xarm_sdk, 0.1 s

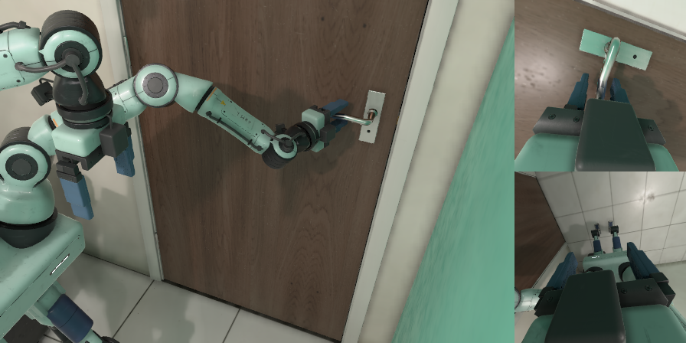R 297 14 1167, 0 0 -100, 0 -100 0, 94. L 535 611 1024, 41 91 4, 11 0 -99, 42. Camera 688 -394 1619, -27 73 -62, 93 37 3
right.set_servo_cartesian([297.0, 13.8, 1167.3, 180.0, 0.0, 0.0])
right.set_gripper_position(850)
left.set_servo_cartesian([535.2, 611.2, 1023.7, -87.6, -5.7, -24.3])
left.set_gripper_position(384)

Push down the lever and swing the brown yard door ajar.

right.set_servo_cartesian([297.1, 13.6, 1167.3, 180.0, 0.0, 0.0])
left.set_servo_cartesian([537.1, 616.3, 1023.8, -87.7, -5.5, -24.4])
